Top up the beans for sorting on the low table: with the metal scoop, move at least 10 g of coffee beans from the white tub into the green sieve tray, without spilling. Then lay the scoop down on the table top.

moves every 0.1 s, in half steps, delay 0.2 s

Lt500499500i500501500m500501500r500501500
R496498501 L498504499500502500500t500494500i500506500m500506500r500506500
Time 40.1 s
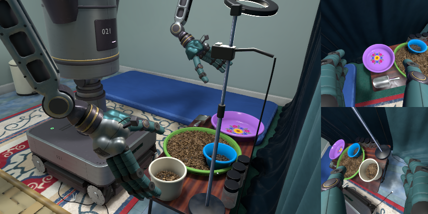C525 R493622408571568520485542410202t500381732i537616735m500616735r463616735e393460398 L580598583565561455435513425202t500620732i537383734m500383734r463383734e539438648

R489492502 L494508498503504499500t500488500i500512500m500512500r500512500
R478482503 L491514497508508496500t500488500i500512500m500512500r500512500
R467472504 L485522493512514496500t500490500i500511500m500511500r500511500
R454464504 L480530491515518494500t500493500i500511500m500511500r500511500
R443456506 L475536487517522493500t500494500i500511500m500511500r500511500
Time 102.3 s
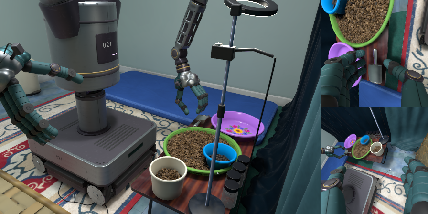C525 R421577415571568520485542411202t500381732i537616735m500616735r463616735e352409413 L549650569528590466421542544069t500550732i537453735m500452734r463453735e545468574

L474432521489502494500t500520500i500481500m500481500r500481500e504460531
L480444516491500497500t500520500i500482500m500481500r500481500e502468530
L487460513492500497500t500520500i500482500m500481500r500481500
L491476508494500498500t500519500i500482500m500481500r500481500
L496488505t500518500i500481500m500482500r500482500
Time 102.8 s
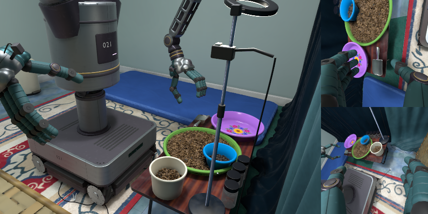C525 R421577415571568520485542411202t500381732i537616735m500616735r463616735e352409413 L543631574533585460423549541125t500578732i537425735m500425735r463425735e547456581

Lt500517500i500481500m500483500r500482500
Lt500520499i500482499m500485500r500482499
Lt500523499i500482499m500482500r500483500
Li500491500m500483499r500484499
Lt500510500i500491500m500489500r500492500
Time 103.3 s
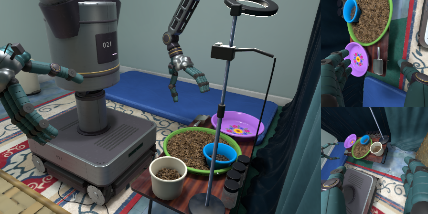C525 R421577415571568520485542411202t500381732i537616735m500616735r463616735e352409413 L543629575534584459424550540178t500604732i537396735m500398735r463396735e547454584

Li500495500r500496500
Lt500502500r500499500
hold
hold
hold
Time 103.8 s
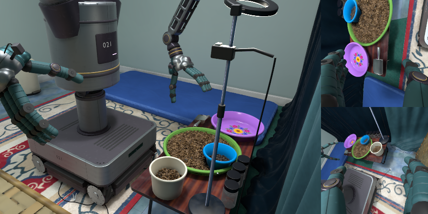C525 R421577415571568520485542411202t500381732i537616735m500616735r463616735e352408413 L542629575534584458424550540202t500619732i537383734m500383735r463384734e547454584

hold
hold
hold
hold
hold
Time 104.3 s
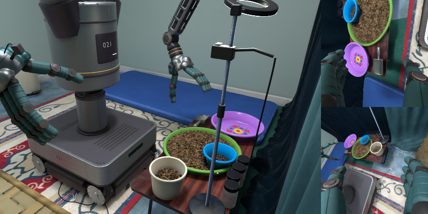C525 R421577415571568520485542411202t500381732i537616735m500616735r463616735e352409413 L542629575534584458424550540202t500620732i537383734m500383735r463384734e547454584

hold
hold
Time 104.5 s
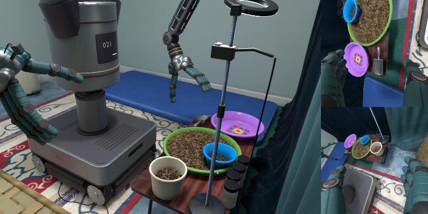C525 R421577415571568520485542411202t500381732i537616735m500616735r463616735e352409413 L542629575534584458424550540202t500620732i537383734m500383735r463384734e547454584

hold
hold
hold
hold
hold
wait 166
done
